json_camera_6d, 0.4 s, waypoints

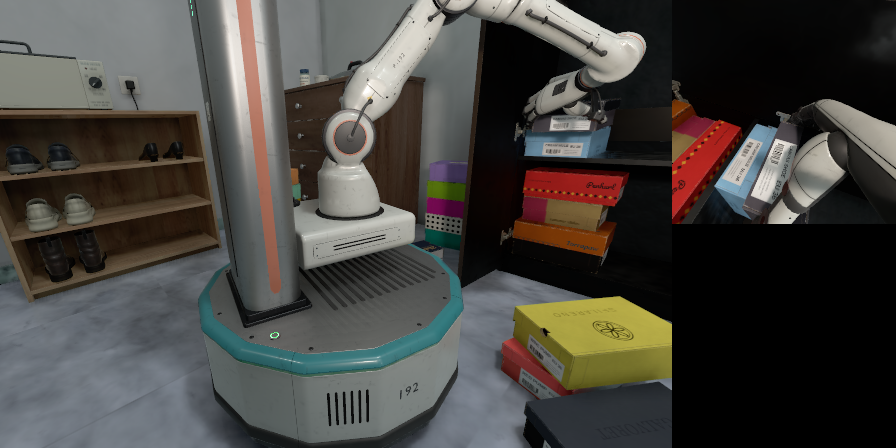R 718 -323 946, 70 23 67, -64 -20 74, 136, tips 22 -27 169, 30 158 172, 6 157 175, -17 162 164, -40 144 147. Base. Camera 614, -4 -95 -31
{"arm": {"position": [0.718, -0.323, 0.946], "rotation": [-0.301, 0.954, -0.005, -0.645, -0.200, 0.738], "gripper": 0.136, "thumb": [0.022, -0.027, 0.169], "index": [0.030, 0.158, 0.172], "middle": [0.006, 0.157, 0.175], "ring": [-0.017, 0.162, 0.164], "little": [-0.040, 0.144, 0.147]}, "base": [0.000, 0.000, 0.000]}

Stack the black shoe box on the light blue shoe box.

{"arm": {"position": [0.718, -0.323, 0.946], "rotation": [-0.301, 0.954, -0.005, -0.645, -0.199, 0.738], "gripper": 0.136, "thumb": [0.018, -0.001, 0.174], "index": [0.030, 0.131, 0.178], "middle": [0.005, 0.139, 0.177], "ring": [-0.017, 0.160, 0.165], "little": [-0.037, 0.143, 0.147]}, "base": [0.000, 0.000, 0.000]}
